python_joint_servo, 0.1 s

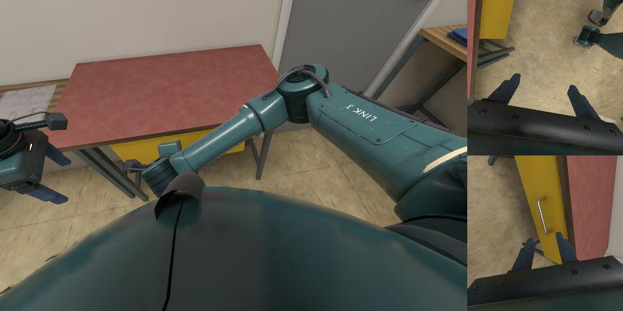R joints 76 -2 -111 100 -150 90 24, 430 79 213, 70 0 -71, 71 0 70, 40. L joints 100 76 -105 124 88 -84 -32, 362 320 304, 1 1 -100, -98 -18 -1, 90. Torso joints 363. Base. Camera 99 -15 673, 55 -12 -83, -21 -98 0
right.servo_j([1.335, -0.037, -1.930, 1.742, -2.611, 1.564, 0.418])
right.gripper.move(0.040)
left.servo_j([1.737, 1.324, -1.830, 2.160, 1.539, -1.467, -0.559])
left.gripper.move(0.090)
torso.move(0.363)
base.move(0.000, 0.000, 0.000)

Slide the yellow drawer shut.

finish()
